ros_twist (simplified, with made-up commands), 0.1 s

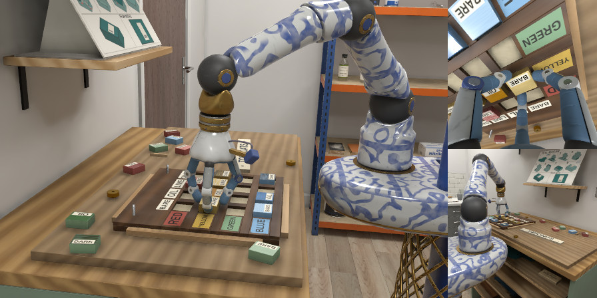R 471 390 57, 4 -2 -100, 86 52 2, 40, tips 0 -29 146, 24 13 146, -25 14 146. Base. Camera 334 1241 418, 12 -95 -28, -99 -14 3

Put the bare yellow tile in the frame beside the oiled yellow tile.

twist: {linear: {x: 0.012, y: -0.006, z: -0.011}, angular: {x: 0.23, y: 0.19, z: -0.02}}
gripper: {position: 0.025}
thumb: {thumb_x: 0.000, thumb_y: 0.000, thumb_z: 0.000}
index: {index_x: 0.000, index_y: 0.000, index_z: 0.000}
middle: {middle_x: 0.000, middle_y: 0.000, middle_z: 0.000}
cmd_vel: {linear: {x: 0.000, y: 0.000}, angular: {z: 0.00}}
